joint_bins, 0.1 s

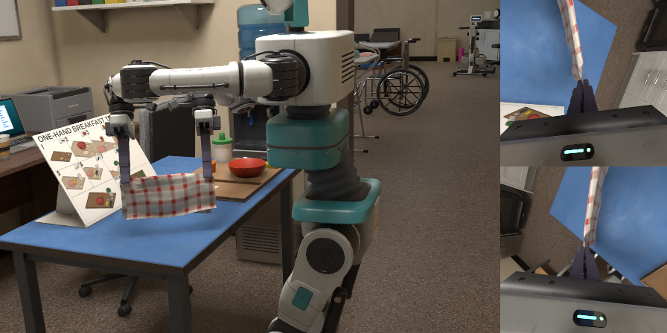R joints 65 5 -74 105 77 -88 70, 294 128 914, -16 34 -93, 39 -84 -38, 3. L joints 91 26 -98 78 87 -105 -103, 495 224 915, -16 34 -93, -39 84 37, 2. Torso joints 365. Base. Camera -340 1463 1331, 34 -90 -26, -94 -34 -4

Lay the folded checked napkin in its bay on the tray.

128 128 128 129 127 128 128 11 128 128 128 128 128 128 128 10 128 128 128 116
